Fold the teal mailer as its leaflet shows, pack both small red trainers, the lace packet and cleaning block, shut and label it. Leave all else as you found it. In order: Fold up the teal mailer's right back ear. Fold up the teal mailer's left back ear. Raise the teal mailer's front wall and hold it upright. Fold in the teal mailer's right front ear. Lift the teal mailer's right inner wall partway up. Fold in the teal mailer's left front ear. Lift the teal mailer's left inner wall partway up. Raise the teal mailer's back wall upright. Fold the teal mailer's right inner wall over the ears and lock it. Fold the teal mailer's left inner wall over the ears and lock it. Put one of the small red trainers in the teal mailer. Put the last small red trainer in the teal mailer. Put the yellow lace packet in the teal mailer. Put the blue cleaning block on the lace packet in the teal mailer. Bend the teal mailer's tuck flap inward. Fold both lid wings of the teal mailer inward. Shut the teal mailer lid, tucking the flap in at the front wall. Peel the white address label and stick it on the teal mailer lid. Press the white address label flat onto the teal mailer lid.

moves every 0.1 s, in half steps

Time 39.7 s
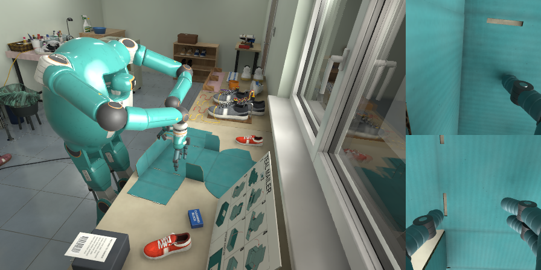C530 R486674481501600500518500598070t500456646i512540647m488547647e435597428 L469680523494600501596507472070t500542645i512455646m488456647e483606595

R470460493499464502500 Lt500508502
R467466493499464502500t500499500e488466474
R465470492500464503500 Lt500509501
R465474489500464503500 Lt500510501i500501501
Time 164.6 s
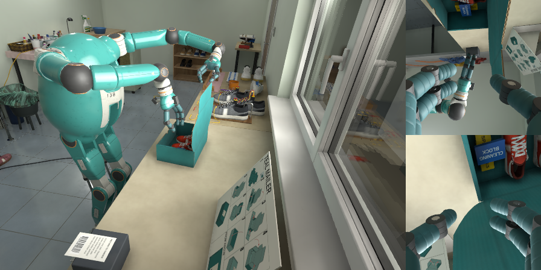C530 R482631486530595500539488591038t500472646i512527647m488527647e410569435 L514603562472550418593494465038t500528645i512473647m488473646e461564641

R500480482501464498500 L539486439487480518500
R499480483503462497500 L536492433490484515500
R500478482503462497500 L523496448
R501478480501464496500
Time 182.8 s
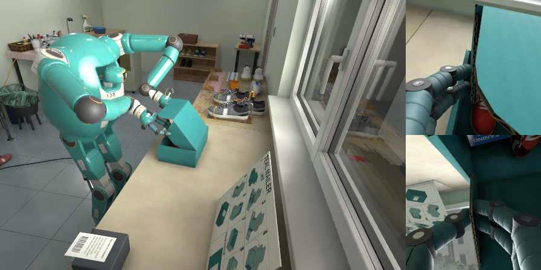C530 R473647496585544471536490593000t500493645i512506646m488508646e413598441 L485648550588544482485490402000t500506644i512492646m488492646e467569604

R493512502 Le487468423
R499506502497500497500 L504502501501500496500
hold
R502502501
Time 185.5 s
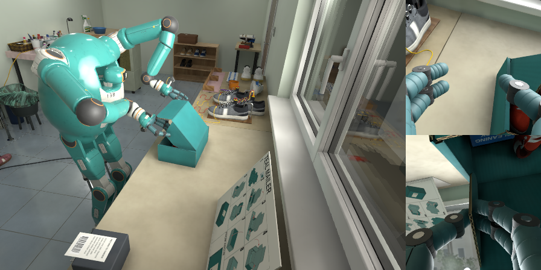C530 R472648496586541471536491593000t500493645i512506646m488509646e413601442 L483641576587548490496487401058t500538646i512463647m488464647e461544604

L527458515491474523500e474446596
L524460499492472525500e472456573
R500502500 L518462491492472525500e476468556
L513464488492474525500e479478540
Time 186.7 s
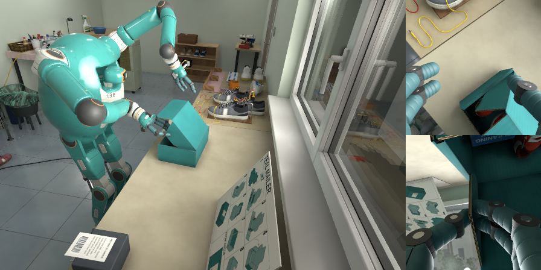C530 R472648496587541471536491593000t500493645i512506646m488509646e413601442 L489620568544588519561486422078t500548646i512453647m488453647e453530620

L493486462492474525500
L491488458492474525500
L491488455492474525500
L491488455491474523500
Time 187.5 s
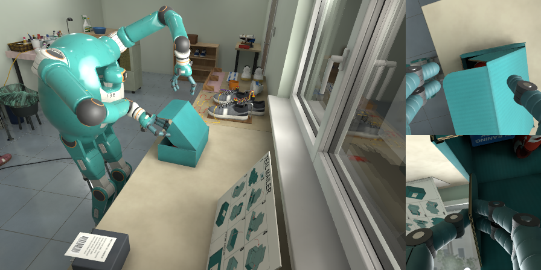C530 R472648496587541471536491593000t500493645i512506646m488509646e413601442 L484615550502598518588507453078t500548646i512453647m488453647e457535607

L489504451492474522500
L490524447492474522500
L491540440492474522500
L491550440493478520500
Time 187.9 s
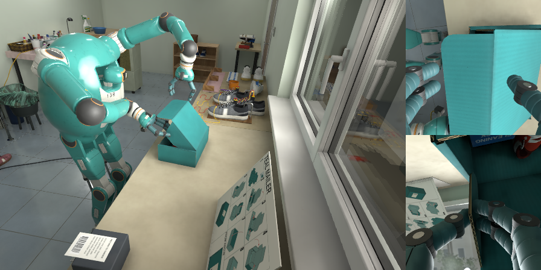C530 R472648496586541471536491593000t500493645i512506646m488509646e413601442 L481619538483598510593520471078t500548646i512453647m488453647e460543598

L494552448496484515500
L497538466496492507500
L499518486497496503500
hold
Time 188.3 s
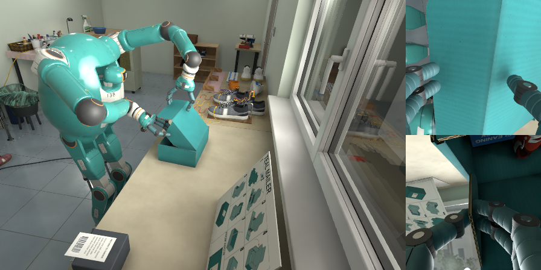C530 R472648496587541471536491593000t500493645i512506646m488509646e413601442 L480627530474596507594527477078t500548646i512453647m488453647e462551591

hold
L502502501
Ri500483491m500491496 L503510503500502503500
Rt500515493i500487494m500493497 L504516501500502506500
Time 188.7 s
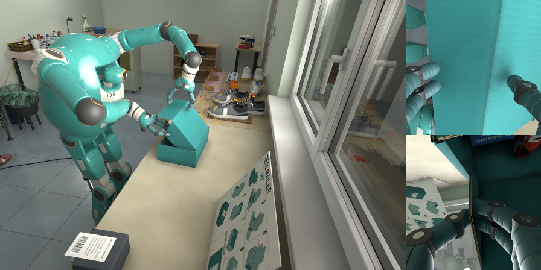C530 R472648496587541471536491593000t500493645i512506646m488509646e413600442 L480628530474596506594527477078t500548646i512453647m488453647e462552591

Rt500505498i500495498m500497499 L503514500
Rt500499500i500501500m500501500 L502504501
Rt500498500i500502500m500502500
Rt500497499i500504500m500503500
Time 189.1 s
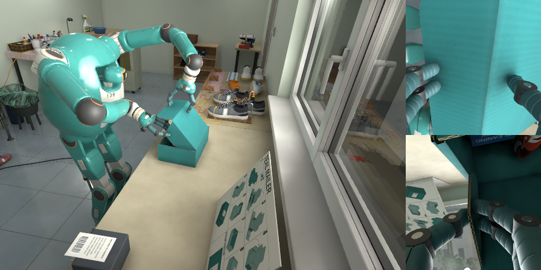C530 R472648496587541471536491593001t500491645i512507646m488510646e413601442 L480630530472596507593529477078t500548646i512453647m488453647e462554590

Rt500497499i500505500m500505500
Rt500494500i500507501
Rt500494500
hold
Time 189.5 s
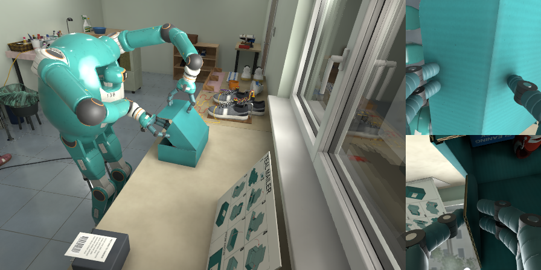C530 R472648497587541471536491593013t500484645i512513646m488514646e413601442 L481630531472596507593529477078t500549646i512453647m488453647e462554590

Rt500499500i500502500
R497498500t500499500i500503500m500502500
R483496504 Lt500499500
R468492510
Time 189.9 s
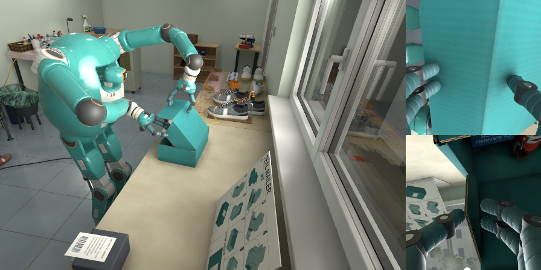C530 R471648497587541471536491593017t500482645i512516646m488516646e413601442 L481629531472596507593529477078t500548646i512453647m488453647e462554590

R459492508e500502500
R458492493
R465494457
R471500429502498501500t500503500i500496500m500497500
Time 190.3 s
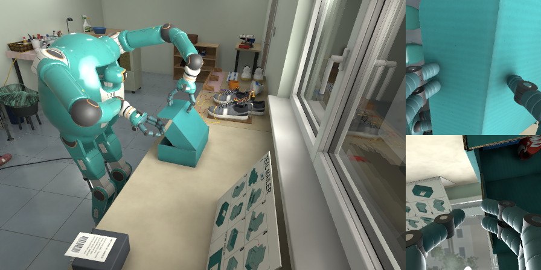C530 R462646492587541471535491593018t500482645i512517647m488517646e410600439 L481629531472596507593529477078t500548646i512453647m488453647e462554590

R488510434509490508500t500504500i500495500m500496500
R501518462518482516500i500495500
R511520478523476519500t500504500i500495500m500496500e443436449
R514518480523474519500t500504500i500495500m500496500e444436458
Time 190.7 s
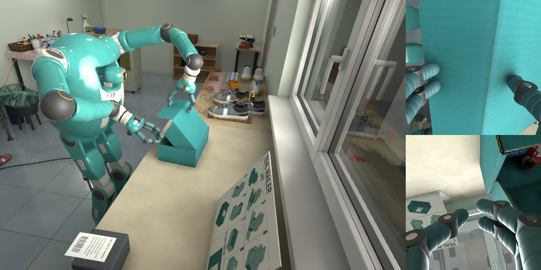C530 R462650484584553489524482595008t500487645i512511647m488512646e396589426 L481630531472596507593529477078t500548646i512453647m488453647e463554591

R515518479523476519500t500504500i500495500m500496500e445442466
R518514481523476519500t500504500i500495500m500496500e453448476
R522512487523474519500t500504501i500495500m500496501e466452484
R526510491523474519500t500504501m500496501e481456492
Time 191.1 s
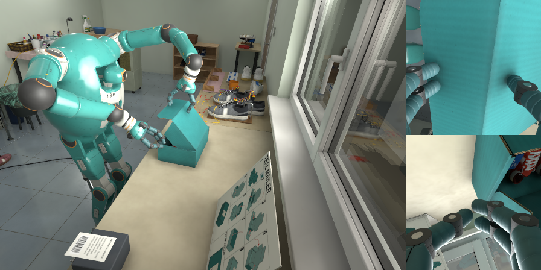C530 R466654481576564513510469594000t500491646i512505647m488508647e386578420 L481630531472596507593529477078t500548646i512453647m488453647e463554591

R534502494523474519500t500502500i500499500m500498500
R537498500524474521500t500506497i500495498m500495498
R540496505524474521500t500513493i500490495m500490495
R542498509524476518500t500519489i500485492m500485492
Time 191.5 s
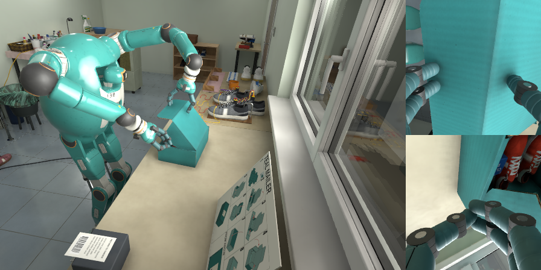C530 R474653481561570537499454589000t500496644i512503646m488503645e390567422 L481629530472596507593529477078t500548646i512453647m488453647e463554591

R545508515524476518500t500516491i500487493m500488494
R544520519521478518500t500508496i500492497m500494497
R535538524514484512500t500501500i500498500m500499500
R518552526508492506500t500498501i500500501m500501501 Lt500500499
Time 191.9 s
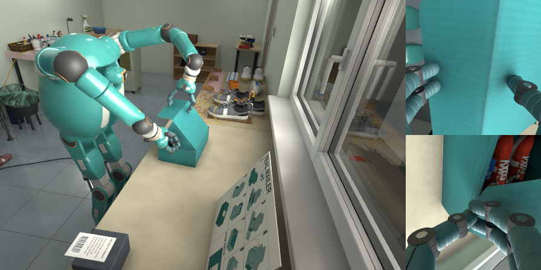C530 R482659486548569554492442581000t500496644i512503646m488503645e407560434 L481630531472596507593529477078t500548646i512453647m488453647e463554591

R504538517t500499500 L494506500498500493500
L489510501496500483500
Ri500501500 L487514502496500480500
L489516504496500480500t500499501
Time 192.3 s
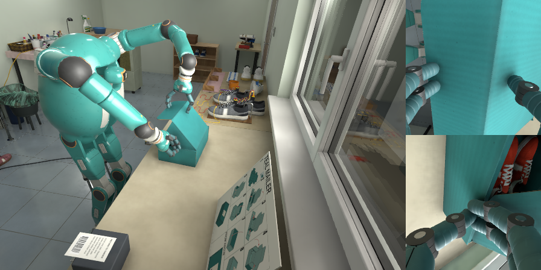C530 R482662487547569555492442581000t500494644i512502646m488504646e409565435 L479632531483598504596517476079t500549645i512453647m488453647e462550594

L490518502495500475500
Ri500501500 L490520502493500471500e487462512
L492520504492502469500e484460507
L493522502492502467500
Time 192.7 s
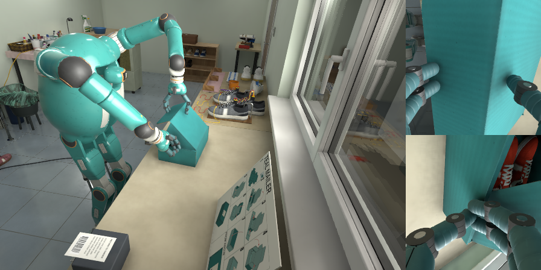C530 R482662487547569555492442581000t500495644i512502646m488504646e409565436 L477636531505600499597495475078t500548646i512453647m488453647e460543596

L499526502492500467500
Rt500500499 L507530498492500469500
L517534496496500486500m500501500
L525538495500500503500
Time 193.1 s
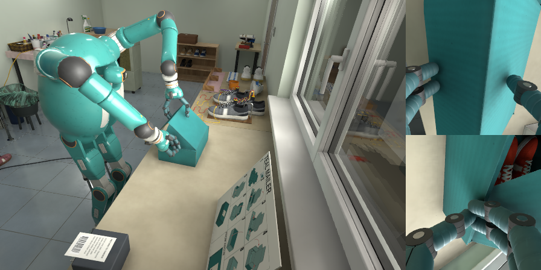C530 R482662487547569555492442581000t500494644i512502646m488504646e409565436 L479642531520598495595480476078t500548646i512452647m488452647e458539594

Rt500501500m500499500 L531536495504500514500
Rt500501500 L528534495506500515500
L514532496500500503500
L497534500496500486500
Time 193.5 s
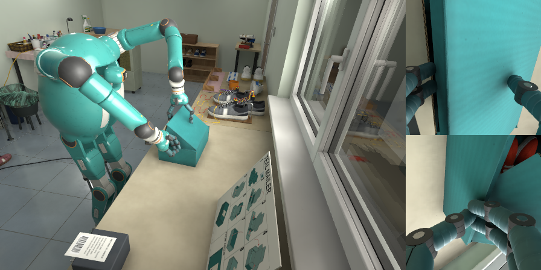C530 R482662487547569555492442581000t500494644i512502645m488503646e409565436 L483648530513599497596486476081t500548645i512451647m488451646e461548592

L489532501494500479500t500494500i500506500m500506500
L487532502496500480500
L487526502
L487520502500500500500i500505500
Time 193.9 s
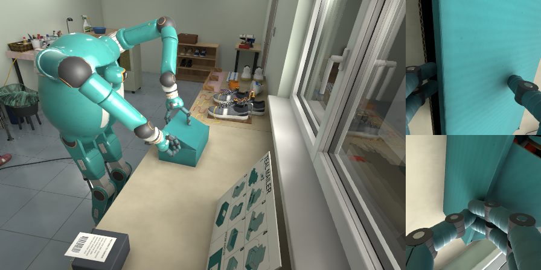C530 R482662487547569555492441581000t500494644i512502645m488503646e409565436 L481654530526596494593473476080t500549645i512452647m488452646e459545588

L491510498504500514500i500504500m500504500
L495504493506500524500t500493500i500503500
L499500489507500529500t500493500
L498500487507500532500
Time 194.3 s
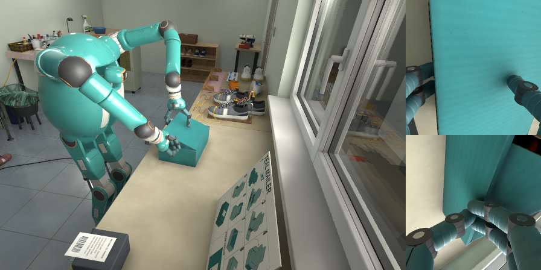C530 R482662487547569555492442581000t500494644i512502645m488503646e409565436 L480654530512599498596488477079t500548645i512452647m488452646e461550589

L495502490509502536500i500504500m500505500
Ri500502501 L491506495509502539500t500492500i500506500m500506500
L490514497509502539500m500506500
L488518498507502538500t500493500i500504500m500505500
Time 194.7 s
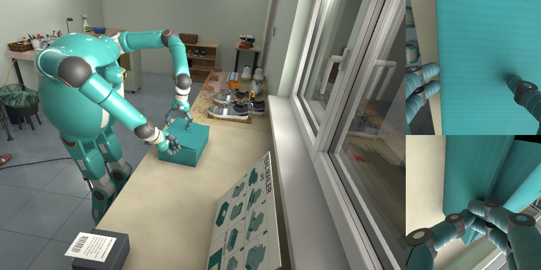C530 R482662487547569555492442581000t500494644i512502645m488503646e409565436 L479655529491600503597510477077t500548645i512454647m488453646e464560589

L490520499505502528500t500495500m500503500
L494518500503502518500t500505500i500497500m500497500
L496516502t500506501
L496514502t500507501
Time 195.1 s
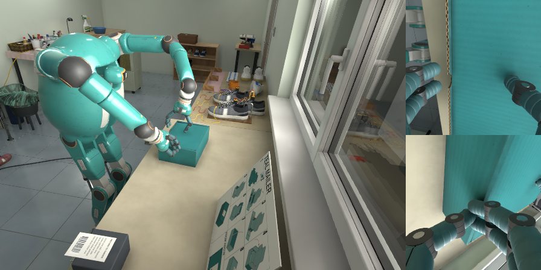C530 R482662487547569555492442581000t500494644i512502645m488503646e409565436 L478658529478597505594523476074t500545645i512454647m488454646e464567587

L497514500
L497514500502500504500t500507501
Lt500508500
Lt500509500
Lt500510500
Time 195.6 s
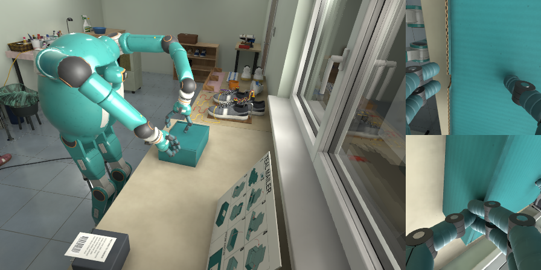C530 R482662487547569555492442581000t500494644i512502645m488503646e409565436 L478658529479598505595522477074t500545645i512454647m488453646e464567587

Lt500511501
R501498498 L497508503t500511501
R501482490 L498488506t500512501
R498464480 L500464513500500503500
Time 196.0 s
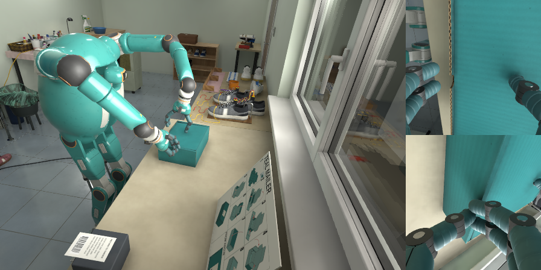C530 R482660486547569555492441581000t500494644i512503646m488503646e409563435 L478657530478597506595523477083t500553646i512454647m488453646e464566588

R495454475 L501442514500500500500t500505500
R488454471500502500500 L503436515t500494499i500504500m500505500
R471464454504508498500t500495501i500506501m500505501 L514446520498504499500t500484499i500512500m500512500
R456476437507514495500t500486501i500516501m500515501 L529454527497512495500t500485499i500512500m500512500e498464527
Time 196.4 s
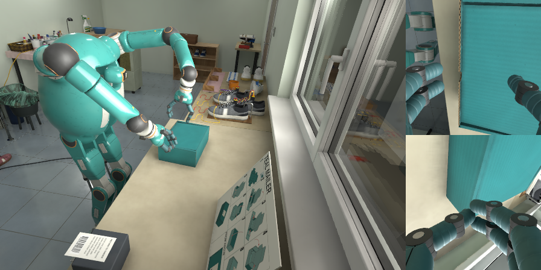C530 R479651479549568554494441580000t500494644i512504646m488504646e402555433 L479645533480598505595521475075t500549646i512457647m488458646e464558594

R447492429511522493500t500480501i500520500m500518500 L535470530495520490500t500489500i500512500m500512500
R448502432513530490500t500483501i500518500m500517500 L534488531493526486500t500493500i500512500m500512500
R449508433513534490500t500490500i500511500 L534498531492528485500t500489500i500512500m500512500
R450510432513534490500t500497500i500505500 L532498530492528485500t500488500i500512500m500512500
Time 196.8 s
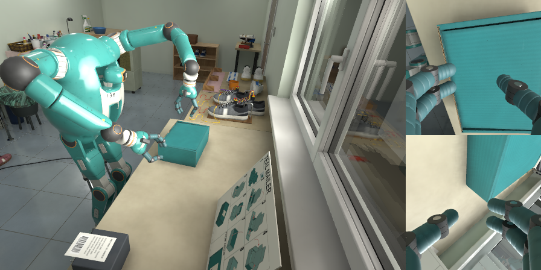C530 R467651462566559547508433574034t500473645i512525647m488523647e380563419 L488641540491600502589509456043t500534645i512474647m488474646e464553601

R452512436513530490500 L531496529493528486500t500488500i500512500m500512500
R455512438513528490500i500499500 L529496527493526486500t500488500i500505500m500505500
R457510440513528490500i500499500e420530490 L529496527493526486500t500488500i500505500m500505500
R452512436513532490500e433516496 L531496529493528486500t500498499i500503499m500503499
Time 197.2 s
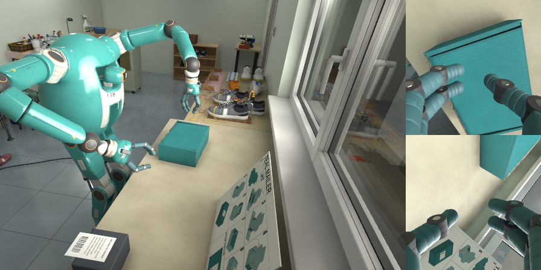C530 R458653449579550536518425563034t500473645i512525647m488525647e359572414 L495640546502600497579497439020t500519645i512482647m488482647e464551609

R451512435515534489500 L535508530492524488500t500493497i500510497m500510497
R452514433515534489500 L538528530494516492500t500498500i500502500m500501500
R452512433515534489500 L529530522497510495500t500490497i500505498m500505498
R452512430513534490500 L513516509t500500502i500498502m500497502
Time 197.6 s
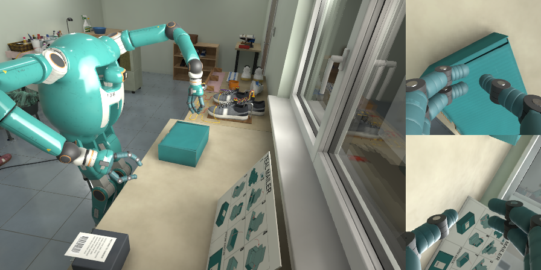C530 R447655433590540519526417549034t500473645i512525647m488525647e349572415 L502644551507599493571490430009t500514643i512488645m488488645e465554615

R450512432513534490500 Lt500498500i500502500m500502500
R450512432515534489500 Lt500493497i500507498m500507498
R452512433515534489500 Lt500501501i500498501m500498501
R452510433515534489500 Li500496501m500496501
